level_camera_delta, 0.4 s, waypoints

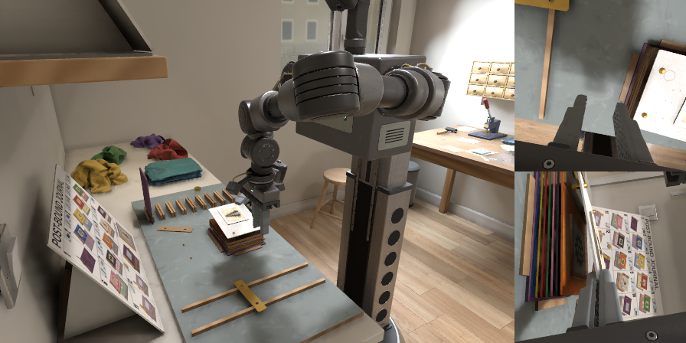R -63 468 928, -46 7 -88, 6 -99 -12, 1. L 3 440 742, 0 100 0, -47 0 88, 31. Base. Camera 1371, 0 36 93, 100 1 0

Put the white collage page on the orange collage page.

R500509500500500500499 L500500500 B500500500
